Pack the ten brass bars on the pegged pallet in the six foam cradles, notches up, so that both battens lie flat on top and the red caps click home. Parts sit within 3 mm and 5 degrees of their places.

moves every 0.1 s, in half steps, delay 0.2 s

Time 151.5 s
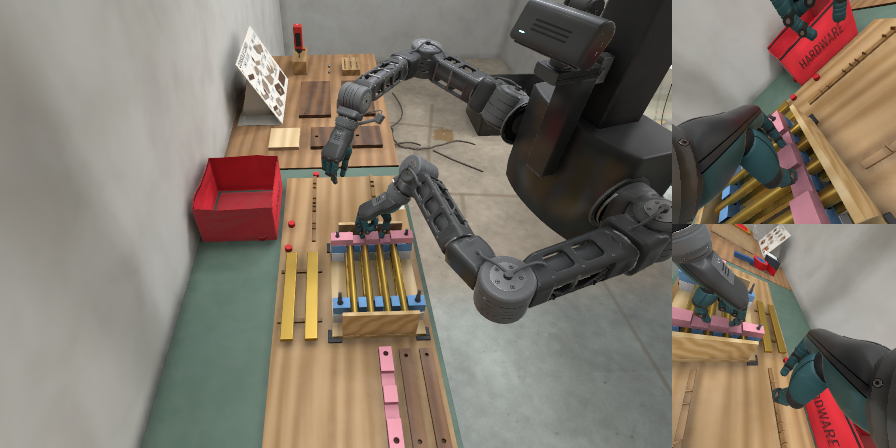C544 R505681484500600500444500417012t515528624i515566626m507544574r490540566e575634573 L526697442499599485600501501024t515480624i515427625m507455563r490457556e580654362

L503474429500530500500m500501506r500503506
L504484410500538500500m500500506r500503507
L505494406500540500500m500500506r500500505
L507500407500538500500m500500505r500500504
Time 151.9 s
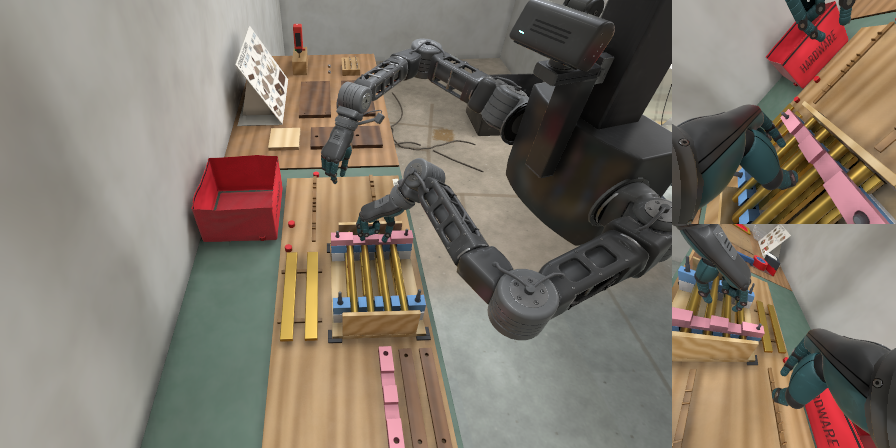C544 R505681484500600500444500417012t515528624i515566626m507544574r490540566e575634573 L527691431496599485599502485026t514482624i515425625m507456568r490460561e583651351

L505498406500538500500m500501504e575492415
L506498404500538500500
L504498403500538500500
L505500406500538500500
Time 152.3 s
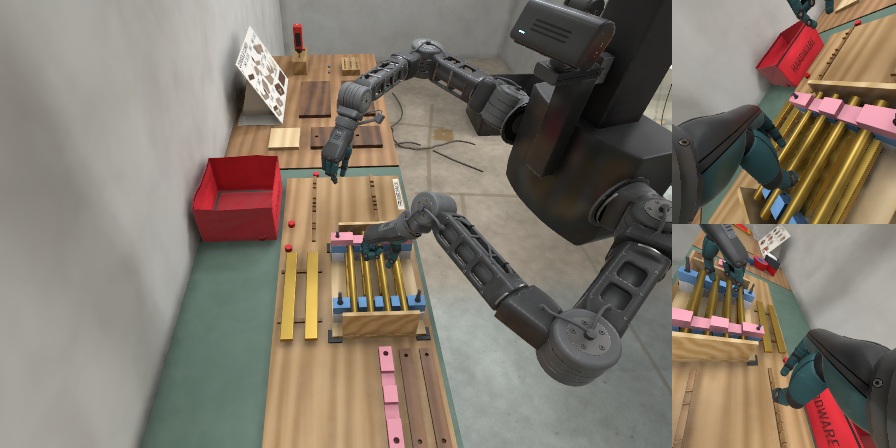C544 R505681484500600500444500417012t515528624i515566626m507544574r490540566e575634573 L528691411491599486590502457026t514482624i515425625m507456573r490460565e598650330

L505498406500538500500
L506498404498538499500
L504498403498538499500
L504498405500540500500
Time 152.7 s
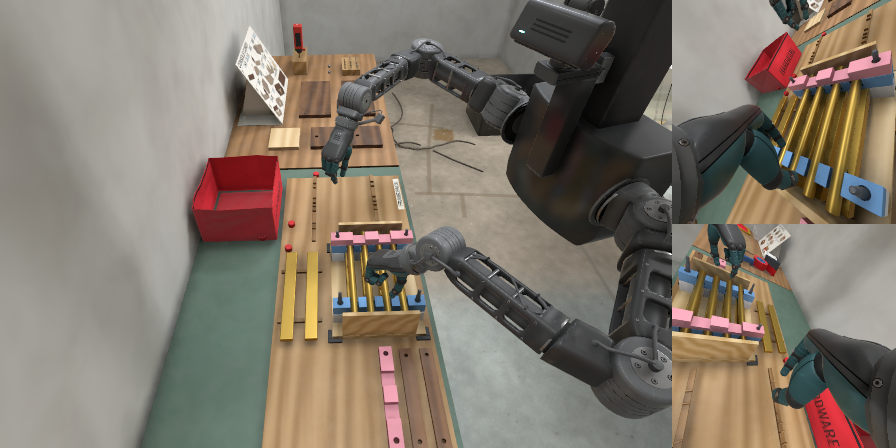C544 R505681484500600500444500417012t515528624i515566626m507544574r490540566e575634573 L529690390488599489574502433026t514482624i515425625m507457574r490460566e615650317

L505500406500540500500e541498483
L506500404500538500500e530494488
L504498403500538500500
L504498405498540499500
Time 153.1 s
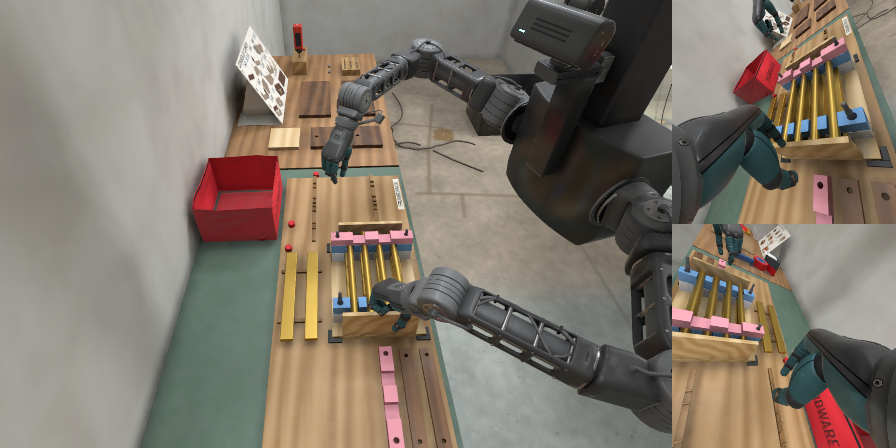C544 R505681484500600500444500417012t515528624i515566626m507544574r490540566e575634573 L529690370485599492552501415026t514482624i515425625m507457574r490460566e626650312

L505504408498540499500
L504528420500538500500
L502554437499538502500
L503576463497534501500
